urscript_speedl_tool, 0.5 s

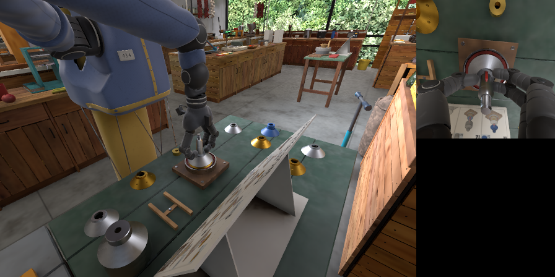R -42 378 529, -1 100 0, 62 0 78, 24, tips 0 -24 159, 15 22 160, -15 22 161. Base. Camera 452, -2 52 86, 100 3 0

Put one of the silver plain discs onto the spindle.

speedl(in_tool([0.001, 0.000, 0.008, 0.00, 0.00, 0.00]), a=5)
rq_move(205)
set_thumb([0.000, -0.019, 0.006])
set_index([0.000, 0.018, 0.004])
set_middle([0.000, 0.016, 0.003])
set_base([0.000, 0.000, 0.000])
